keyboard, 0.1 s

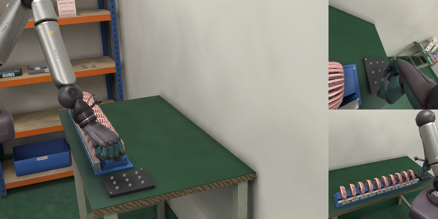R -199 560 1155, -2 100 -1, 91 1 -42, 7, tips 18 30 106, 18 60 107, 6 43 74, -10 40 65, -21 39 59. Base. Camera 1408, -2 32 95, 100 5 0

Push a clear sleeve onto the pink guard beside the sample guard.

> f6 x2 index -1 4 1 middle 0 0 2 ring 0 0 2 little 0 0 2
